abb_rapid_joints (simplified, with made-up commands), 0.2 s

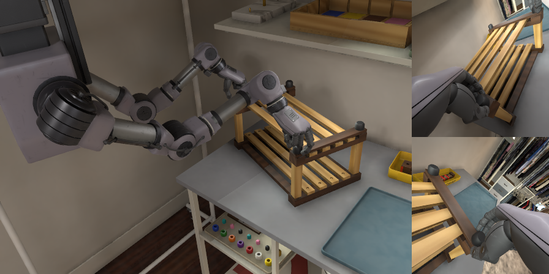R joints 45 -18 59 -48 -93 69, 651 -204 229, 0 0 -100, 42 -91 0, 36, tips 15 21 124, 23 73 125, 5 73 125, -11 40 66, -27 38 59. L joints 39 -4 83 14 -88 -25, 653 193 228, 1 0 -100, -87 50 -1, 22, tips 15 -29 124, 22 -66 125, 5 -65 125, -11 -40 63, -27 -38 57. Torso joints 689. Base. Camera 48 -1013 924, 30 79 -54, 90 -41 -11
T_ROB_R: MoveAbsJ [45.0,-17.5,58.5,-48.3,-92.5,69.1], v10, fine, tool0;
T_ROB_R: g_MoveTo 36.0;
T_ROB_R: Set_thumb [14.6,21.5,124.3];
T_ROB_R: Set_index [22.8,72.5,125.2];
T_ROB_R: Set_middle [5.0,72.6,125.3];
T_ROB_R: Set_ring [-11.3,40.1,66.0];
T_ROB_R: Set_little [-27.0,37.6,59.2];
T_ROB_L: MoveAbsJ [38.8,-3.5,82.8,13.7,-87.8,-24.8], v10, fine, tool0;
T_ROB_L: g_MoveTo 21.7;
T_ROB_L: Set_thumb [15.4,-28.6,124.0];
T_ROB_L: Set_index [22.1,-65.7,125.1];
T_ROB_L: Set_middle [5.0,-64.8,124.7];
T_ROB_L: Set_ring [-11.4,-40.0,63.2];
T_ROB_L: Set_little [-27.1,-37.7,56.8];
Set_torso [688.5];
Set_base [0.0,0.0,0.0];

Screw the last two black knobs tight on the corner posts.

T_ROB_R: MoveAbsJ [45.0,-17.5,58.6,-48.3,-92.5,69.1], v10, fine, tool0;
T_ROB_R: Set_thumb [14.1,21.3,124.3];
T_ROB_R: Set_index [22.7,72.5,125.2];
T_ROB_R: Set_middle [5.0,72.2,125.8];
T_ROB_R: Set_ring [-11.4,40.1,66.1];
T_ROB_R: Set_little [-27.1,37.6,59.3];
T_ROB_L: MoveAbsJ [42.9,0.4,77.0,27.3,-92.6,-41.0], v300, fine, tool0;
T_ROB_L: g_MoveTo 5.9;
T_ROB_L: Set_thumb [17.3,-48.2,117.3];
T_ROB_L: Set_index [21.1,-54.7,122.1];
T_ROB_L: Set_middle [5.0,-56.4,121.1];
T_ROB_L: Set_ring [-11.4,-40.0,60.2];
T_ROB_L: Set_little [-27.1,-37.7,54.8];
Set_base [0.2,0.0,0.0];
